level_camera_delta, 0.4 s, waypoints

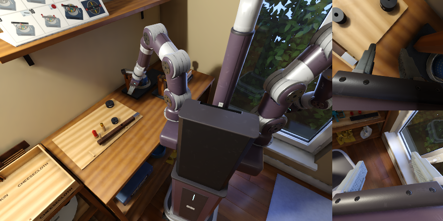R 568 597 628, -15 73 67, 72 -38 58, 94. L -248 691 880, -47 88 8, 8 -4 100, 48. Base. Camera 848, -1 71 70, 100 2 0

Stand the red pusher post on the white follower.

R500500500 L440515411499472496500 B500500500
